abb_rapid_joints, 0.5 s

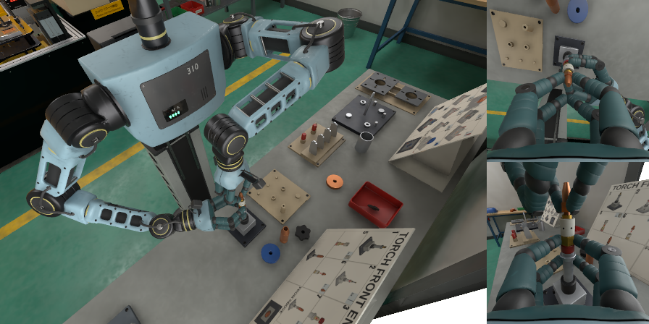R joints -27 39 -22 121 -43 25 152, 357 -49 139, 53 85 1, 85 -53 -1, 10, tips 18 -14 131, 19 13 130, -19 13 131, -19 -13 131. L joints 103 9 -101 107 -80 78 14, 339 -48 207, 0 0 -100, 15 -99 0, 6, tips 19 12 130, 19 -11 130, -19 -6 128, -19 4 128. Torso joints 761. Base. Camera 621 -243 782, -47 39 -79, 70 72 -6
T_ROB_R: MoveAbsJ [-26.9,39.0,-22.5,120.9,-43.5,24.6,152.4], vmax, fine, tool0;
T_ROB_R: g_MoveTo 9.9;
T_ROB_R: Set_thumb [18.5,-13.5,130.6];
T_ROB_R: Set_index [18.6,12.6,130.4];
T_ROB_R: Set_middle [-18.6,13.4,130.7];
T_ROB_R: Set_ring [-18.6,-13.3,130.6];
T_ROB_L: MoveAbsJ [103.4,9.2,-101.0,107.4,-79.9,77.8,14.3], vmax, fine, tool0;
T_ROB_L: g_MoveTo 6.1;
T_ROB_L: Set_thumb [18.8,11.6,129.9];
T_ROB_L: Set_index [18.6,-10.7,130.3];
T_ROB_L: Set_middle [-18.6,-5.9,128.0];
T_ROB_L: Set_ring [-18.6,3.7,127.8];
Set_torso [761.0];
Set_base [0.0,0.0,0.0];

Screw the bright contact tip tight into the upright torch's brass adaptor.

T_ROB_R: MoveAbsJ [-27.4,39.6,-22.2,121.4,-43.6,24.3,152.4], vmax, fine, tool0;
T_ROB_R: g_MoveTo 0.0;
T_ROB_R: Set_thumb [19.0,9.9,119.6];
T_ROB_R: Set_index [17.6,-25.4,102.4];
T_ROB_R: Set_middle [-19.6,-26.6,100.7];
T_ROB_R: Set_ring [-18.6,28.5,94.0];
T_ROB_L: MoveAbsJ [99.8,13.7,-98.6,109.0,-83.0,81.1,-65.5], vmax, fine, tool0;
T_ROB_L: g_MoveTo 0.0;
T_ROB_L: Set_thumb [18.8,-13.5,115.9];
T_ROB_L: Set_index [18.6,25.3,104.3];
T_ROB_L: Set_middle [-18.6,24.1,106.0];
T_ROB_L: Set_ring [-18.6,-26.3,105.8];
Set_base [0.0,0.1,0.0];
